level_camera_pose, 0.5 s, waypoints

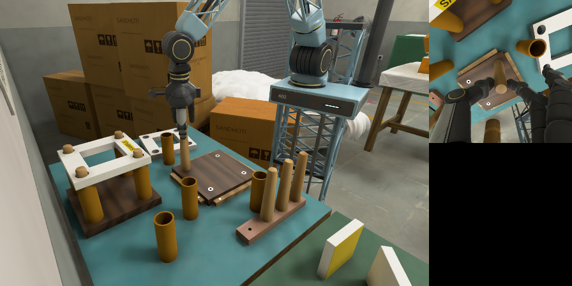R -110 375 803, 0 100 6, -8 -6 100, 22, tips 0 -24 176, 30 94 177, 0 22 177, -30 94 177. Base. Camera 1453, 0 47 88, 100 0 0
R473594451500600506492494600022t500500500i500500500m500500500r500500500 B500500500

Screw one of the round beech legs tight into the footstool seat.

R473594451502600506525494597023t500499500m500501500
